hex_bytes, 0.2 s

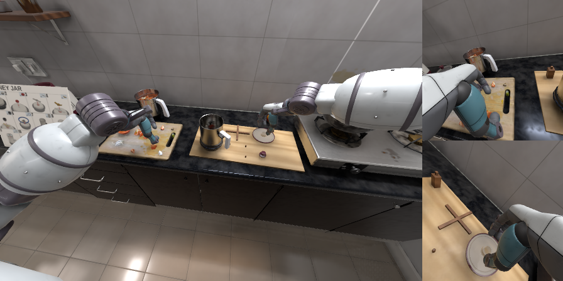R 273 471 532, 0 100 0, -18 0 98, 46, tips 21 25 153, 34 91 154, 9 91 155. L -236 419 433, 25 96 13, 34 3 -94, 31, tips 24 -22 136, 24 -93 137, 9 -54 93. Base. Head 10 47. Camera 546, 0 73 68, 100 0 0

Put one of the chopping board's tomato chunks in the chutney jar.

8008008008008008009C08008008008008008008008008006B97698517C55947E5C2280B7F27F680981F7D8800800800800800800800800
